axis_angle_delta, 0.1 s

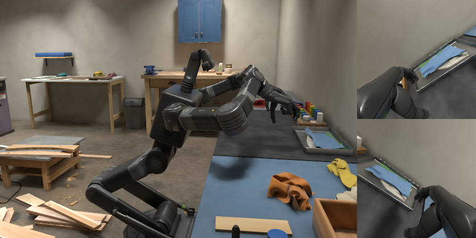R 564 -126 143, 19 7 -98, 98 2 19, 72, tips 15 3 125, 24 90 126, 7 90 125, -10 40 66, -21 39 60. L 558 130 143, 19 -6 -98, -98 0 -19, 73, tips 15 -3 125, 24 -91 126, 7 -91 125, -10 -40 66, -22 -39 60. Base. Camera 379 -1465 459, -20 95 -24, 98 21 -2

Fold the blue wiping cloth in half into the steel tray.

done
